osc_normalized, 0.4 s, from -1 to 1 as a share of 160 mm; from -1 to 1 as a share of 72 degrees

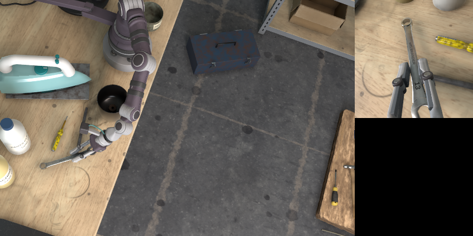R 429 -13 50, 46 -60 -65, -81 -59 -2, 13. Camera 754 199 1282, -41 3 -91, -28 95 16

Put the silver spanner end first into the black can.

[-0.236, 0.081, 0.305, 0.151, 0.082, -0.137, 1.00]
